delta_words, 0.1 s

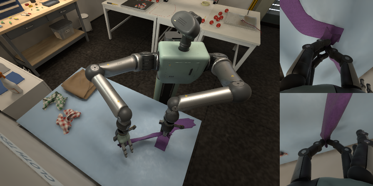R -117 870 255, -15 98 -14, 65 -1 -76, 1, tips 0 -11 145, 23 84 142, 0 7 145, -23 84 142. L 172 870 331, 0 100 1, -30 0 -95, 0, tips 0 7 144, 23 2 144, 0 -10 148, -23 1 145. Base. Camera 1824, 0 80 60, 100 0 0

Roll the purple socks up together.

R left 6 up 1 away 37 tipaway 1 cw 2 tipright 1 close 1t500504498i500500500m500495498r500499500 L left 1 away 25 cw 2 open 1t500490495i500501500m500509496r500501499
